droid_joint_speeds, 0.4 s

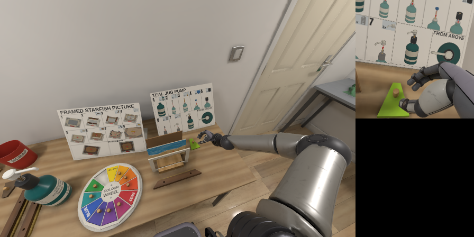R joints 114 71 24 103 -16 11 -16, 507 -281 73, 24 54 -81, 92 -40 0, 24, tips 12 21 105, 20 58 105, 5 58 105, -8 34 55. Torso joints 802. Base. Camera 127 -27 697, 67 -21 -71, -30 -95 0

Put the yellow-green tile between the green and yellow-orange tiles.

[-0.58, -0.22, 0.48, -0.28, -0.15, 0.04, 0.22, 0.68, 0.000, 0.000, 0.000, 0.000, 0.000, 0.000, 0.000, 0.000, 0.000, 0.000, 0.000, 0.000, 0.000, 0.000, 0.000, 0.000]
